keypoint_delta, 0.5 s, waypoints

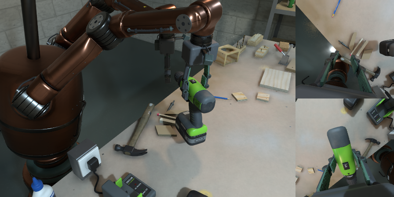R 148 454 676, -2 100 4, -94 0 -35, 56. L 77 535 928, 4 100 0, -7 0 -100, 48. Camera 722, -1 58 81, 100 2 0

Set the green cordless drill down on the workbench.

R499495500492499497509499504 L517582499569500521439501507
